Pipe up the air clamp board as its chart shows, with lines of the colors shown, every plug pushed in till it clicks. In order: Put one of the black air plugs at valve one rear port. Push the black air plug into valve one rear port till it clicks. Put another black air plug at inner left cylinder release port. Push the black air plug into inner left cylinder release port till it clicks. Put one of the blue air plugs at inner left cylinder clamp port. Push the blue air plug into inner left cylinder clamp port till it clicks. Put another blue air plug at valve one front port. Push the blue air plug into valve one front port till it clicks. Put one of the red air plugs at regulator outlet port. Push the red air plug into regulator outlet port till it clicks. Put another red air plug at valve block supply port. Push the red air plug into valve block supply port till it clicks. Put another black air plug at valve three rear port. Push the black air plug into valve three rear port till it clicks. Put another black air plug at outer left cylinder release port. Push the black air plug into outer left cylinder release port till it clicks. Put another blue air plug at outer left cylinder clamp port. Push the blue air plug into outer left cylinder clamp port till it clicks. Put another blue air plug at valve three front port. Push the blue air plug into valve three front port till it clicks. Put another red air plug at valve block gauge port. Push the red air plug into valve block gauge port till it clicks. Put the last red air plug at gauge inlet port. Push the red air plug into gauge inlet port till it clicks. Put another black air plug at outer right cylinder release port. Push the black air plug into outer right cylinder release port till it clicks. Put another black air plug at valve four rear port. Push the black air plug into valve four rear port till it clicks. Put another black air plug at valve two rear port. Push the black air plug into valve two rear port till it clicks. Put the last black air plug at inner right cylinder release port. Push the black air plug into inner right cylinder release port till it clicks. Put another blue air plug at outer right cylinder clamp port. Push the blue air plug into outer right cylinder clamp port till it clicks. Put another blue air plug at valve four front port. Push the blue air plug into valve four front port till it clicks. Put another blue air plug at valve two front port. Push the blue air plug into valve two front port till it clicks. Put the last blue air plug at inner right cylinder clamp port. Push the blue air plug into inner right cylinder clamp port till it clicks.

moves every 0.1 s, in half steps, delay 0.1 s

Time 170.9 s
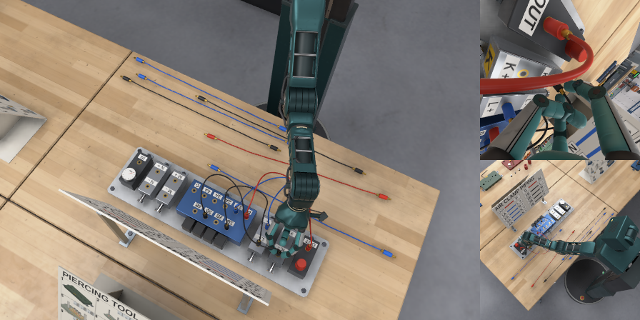C564 R536786322475573436473432432019t500529606i511506652m490506652e548739412

R499500502i487492494m513493494
Ri487492493m513492493
Rt500500498m515492491
Rm516491490
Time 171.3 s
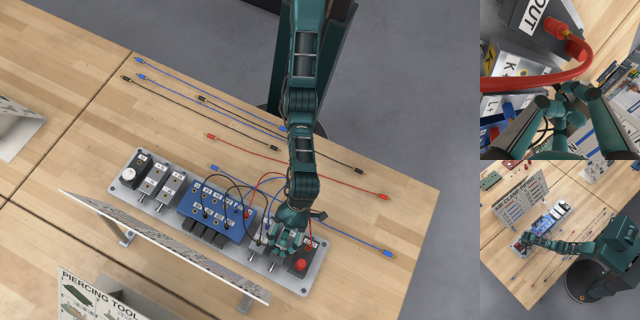C564 R536786322475573436473431432017t500529606i509505653m492505652e548739412

hold
Rm515491489
hold
hold
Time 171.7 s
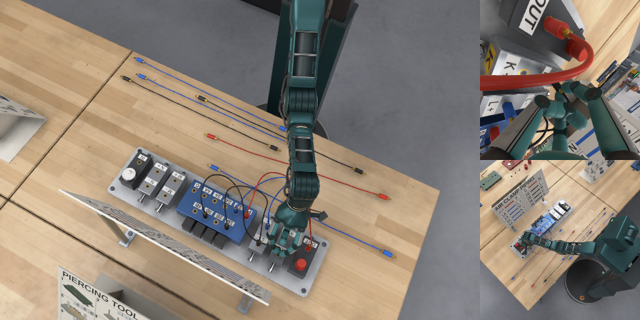C564 R536786322475573436473431432016t500529604i510506653m493504651e548739412

hold
R502502499
R505502497
R507506498
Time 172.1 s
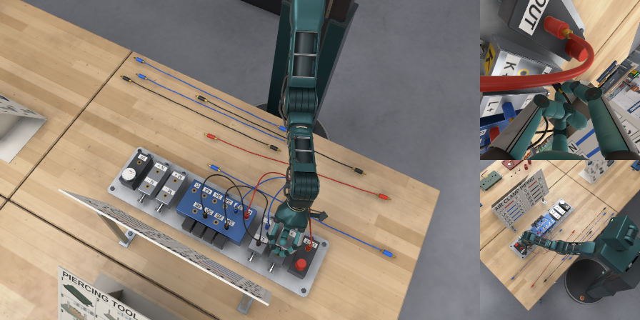C564 R536786322475573436473431432015t500529604i510506653m494504650e548739412

R504510499
R502516501
R501522502
R501526502m505497498
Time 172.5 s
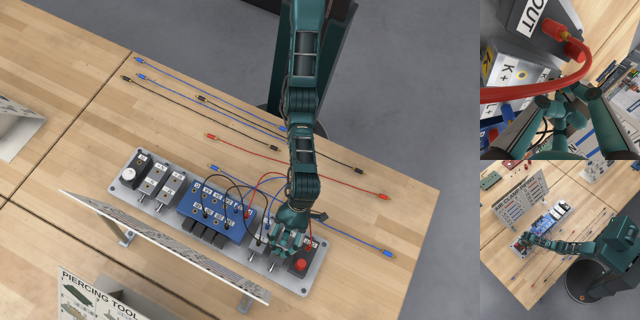C564 R536786321475572435473431433015t500529604i510506653m494504650e548739412

R501530502m509495497
R501530502t500500501m510494497
hold
Rt500500502m512493495
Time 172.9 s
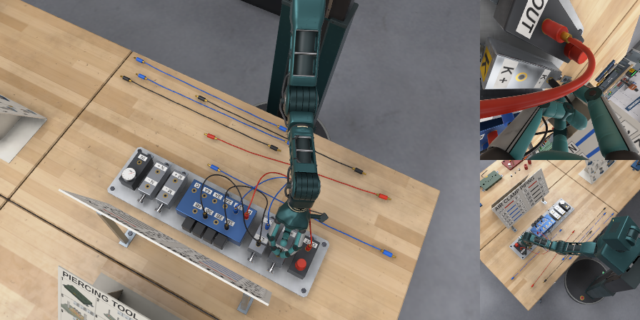C564 R536787321475571435473430434016t500529605i509505652m493504651e548739412

Rm513492493
hold
R503522503
R501524502
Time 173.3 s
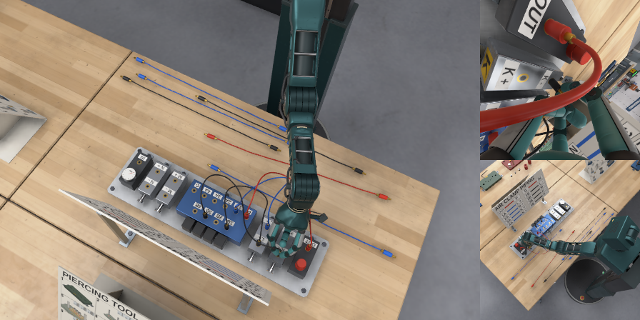C564 R536788321475572435473430434016t500529607i509505652m493504652e548739412

hold
R504526501
hold
R506526502
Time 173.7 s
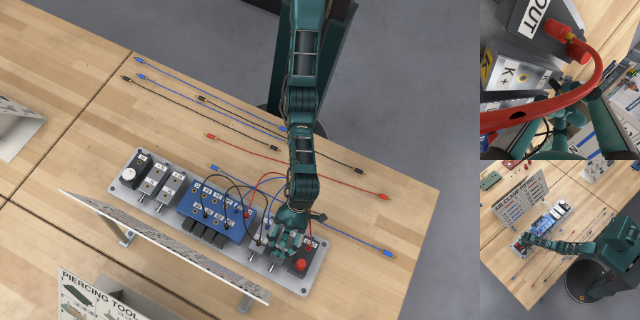C564 R536788321474571435473430434016t500529606i509505652m493504651e548739412

R505526504
hold
hold
R503516503
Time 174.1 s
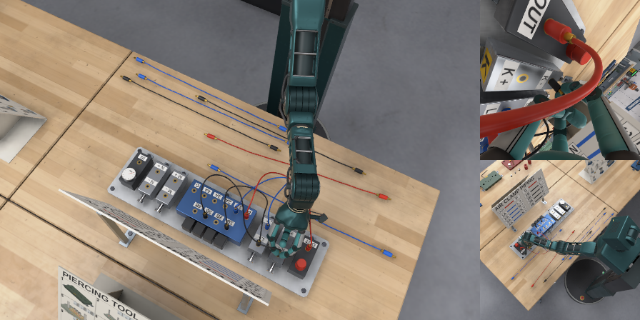C564 R536788321474571435473430434016t500529607i509505652m493504651e548739412

R503508503
R503500503
R503496503
R504496501
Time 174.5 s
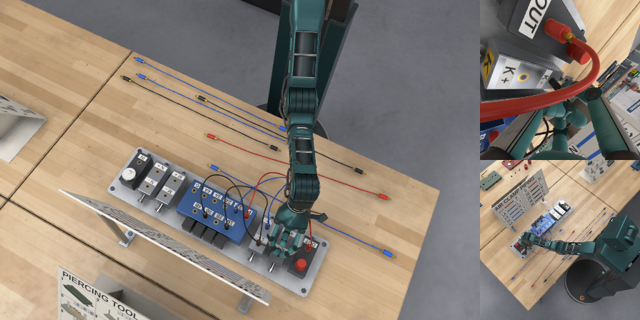C564 R536788321475573436473431432016t500529606i509505653m493504652e548739412

hold
hold
Ri508504500m492504500
hold
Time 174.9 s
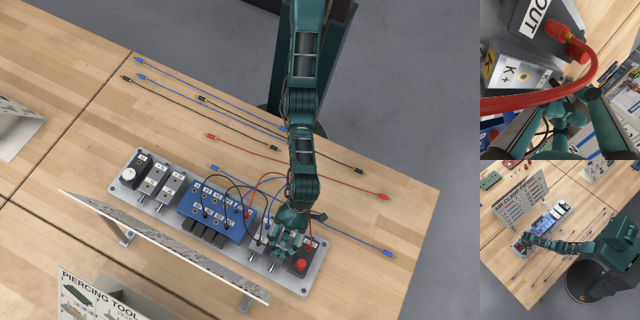C564 R536787321475573436473432432017t500529606i510506652m492505652e548739412

Ri508504499m492504499
Ri506503500m492504499
Rt500500497i502501500m495503500
Ri500500501m498501501
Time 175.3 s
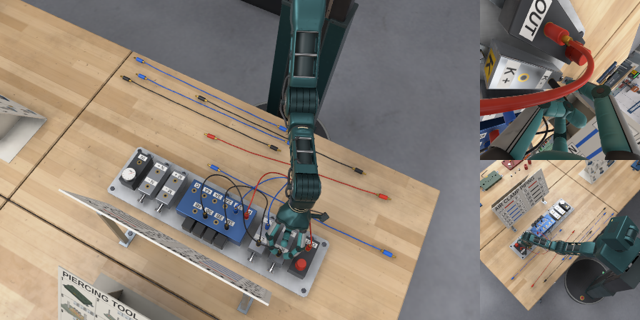C564 R537787321475573436473432432030t500529606i518510652m482510651e548739412

hold
Rm501499501
Rt500500501
hold
Rt500500502
Rt500500502
R499498502
R502488509
R506476516
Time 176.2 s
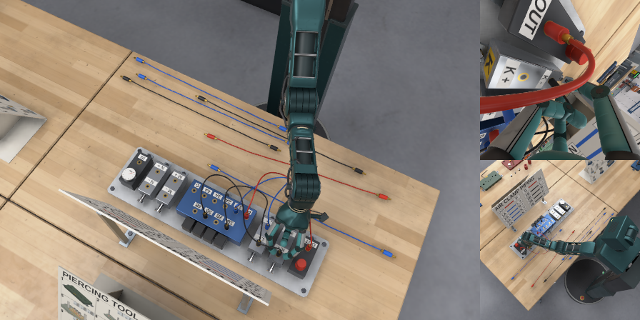C564 R537787322475573436473432432030t500529606i517510653m483510652e548740413

R511462522
R516448523497504497500
R531430515490512491500
R547416502482522481500
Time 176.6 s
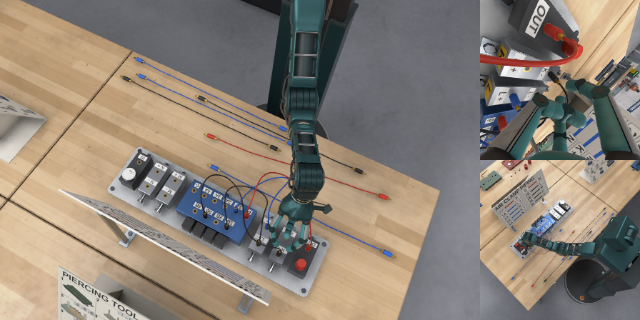C564 R539777326475572435471431434030t500529606i517510653m483510652e550742415

R566424493486532469500
R578440488493538459500
R584460488501540451500
R581482493508538448500
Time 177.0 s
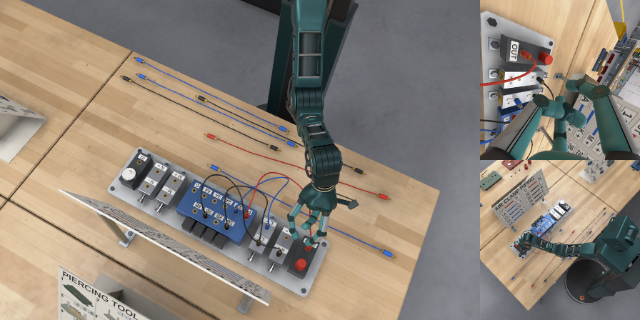C564 R554762325477573435440437451030t500529606i517510653m483510652e554738411

R580496497514538448500
R577506498517536447500
R577514500519534445500
R576522502521532446500
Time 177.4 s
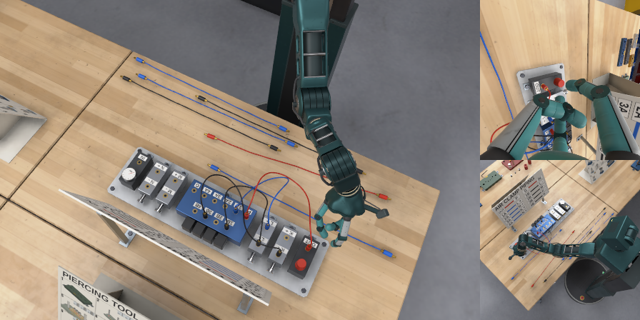C564 R572762324491585449410471467030t500529606i517510653m483510652e556734408

R574528502521532446500
R574532502521532446500
R572536503523532446500
R573540505523532446500
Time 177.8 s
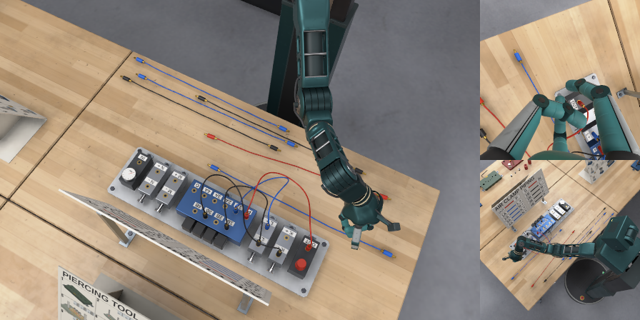C564 R589768325516592463401512489030t500529606i517510653m483510652e556734408

R571542505523532446500
R571542507522534448500
R567540506521532452500
R560538508520528458500
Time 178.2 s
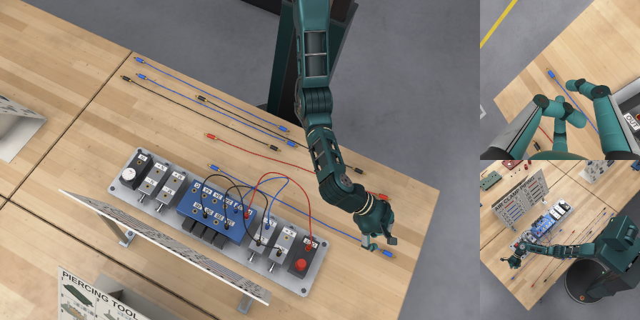C564 R605776327542586472414548518030t500529606i517510653m483510652e558738412

R542528505513522468500
R524518504507514481500
R510508501503506490500
hold
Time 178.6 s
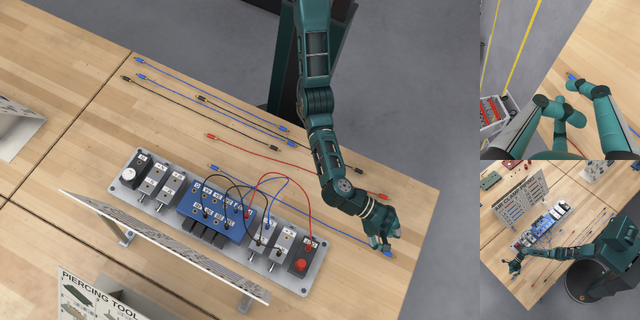C564 R614781328555579473428561534030t500529606i517510653m483510652e559741414

R500500500500500500500
hold
hold
R500502500
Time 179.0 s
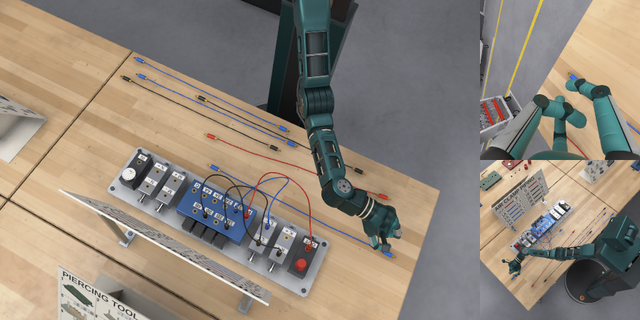C564 R614781328556579474429562534030t500529606i517510653m483510652e559741414

R500510500e500510500
R500526500e499528502
R500542500e499542502
R500552500e500546500
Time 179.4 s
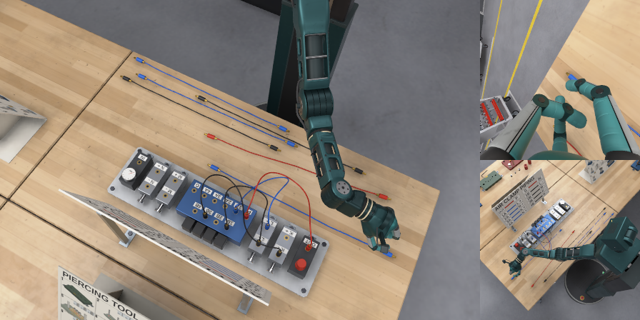C564 R614786328556579473429562534030t500529606i517510653m483510652e559746414

R500552500e500544500
R500548500e500542500
R498538499e500542500
R498520499e499534502
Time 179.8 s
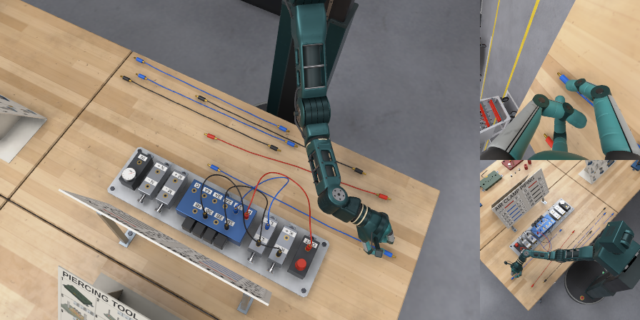C564 R614797328556579473429562534030t500529606i517510653m483510652e559755414

hold
hold
hold
hold
